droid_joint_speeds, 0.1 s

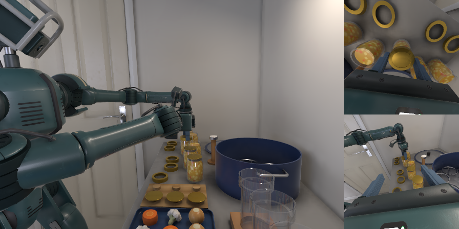R joints 76 25 -78 81 -40 41 -67, 514 91 250, -3 97 -24, 100 3 0, 100. L joints 76 60 -76 69 -97 89 -157, 517 467 100, 1 0 -100, -26 96 0, 64. Torso joints 415. Base. Camera 603 -557 392, -15 97 -17, 99 15 -4

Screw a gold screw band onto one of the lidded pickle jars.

[-0.16, -0.11, -0.01, -0.08, -0.05, -0.07, -0.13, 0.09, 0.14, 0.04, 0.04, 0.08, 0.01, 0.18, 0.03, 0.51, 0.000, 0.000, 0.000, 0.00]
